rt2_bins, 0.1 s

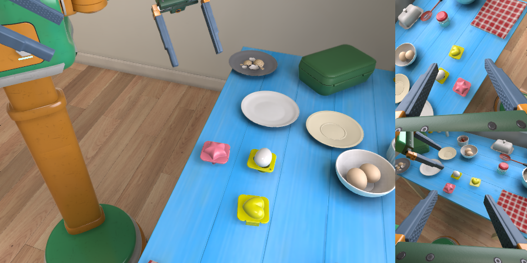R 288 89 431, 19 77 -61, 94 -33 -12, 80. L 268 335 326, 68 2 -73, -11 -99 -13, 80. Camera 786 83 656, -65 32 -68, 44 90 0

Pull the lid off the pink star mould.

0 128 128 128 128 128 128 0 128 128 128 128 128 128 0
